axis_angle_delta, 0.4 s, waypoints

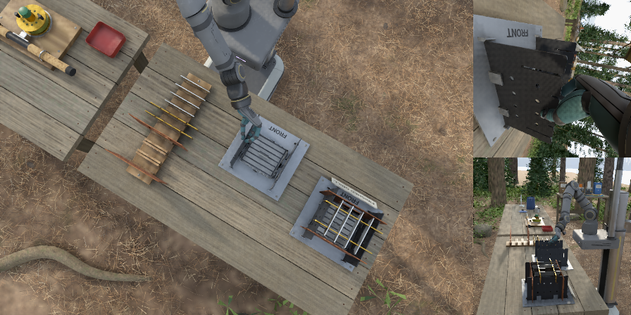R 436 282 910, 76 11 -65, -11 99 4, 1, tips 13 30 105, 18 44 106, 4 45 105. Base. Camera 636 361 1919, -12 -7 -99, -51 86 0

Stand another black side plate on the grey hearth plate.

position: -0.1 0.0 6.3; gripper: 1.8; thumb: -0.1 -0.7 -0.1; index: 0.0 1.3 -0.1; middle: 0.0 0.9 0.0
base: 0.0 0.0 0.0
